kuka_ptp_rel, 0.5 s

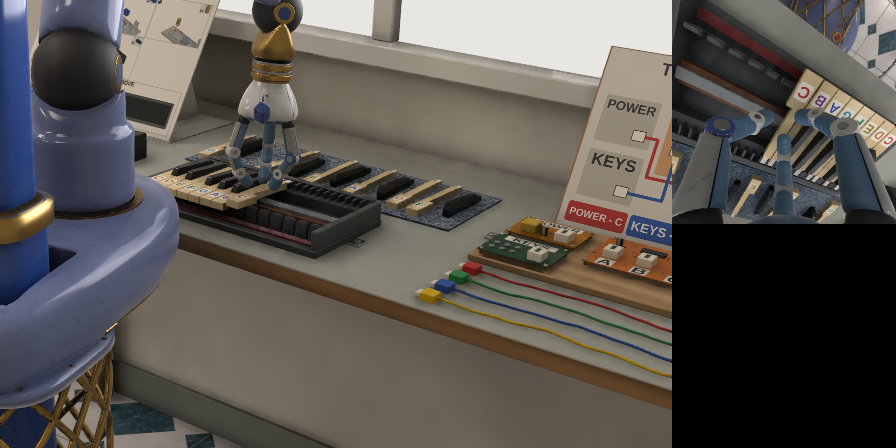R joints -19 29 -49 129 30 42 -127, 352 -134 69, -11 2 -99, 25 97 -1, 29, tips 0 -22 146, 19 12 147, -20 11 146. Torso joints 515. Base. Camera -1140 -750 611, 89 29 -35, 33 -94 5

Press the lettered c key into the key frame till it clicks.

PTP_REL {A1 1.60, A2 1.14, A3 1.51, A4 0.18, A5 1.32, A6 -1.23, A7 -1.33}
GRIP(29.2)
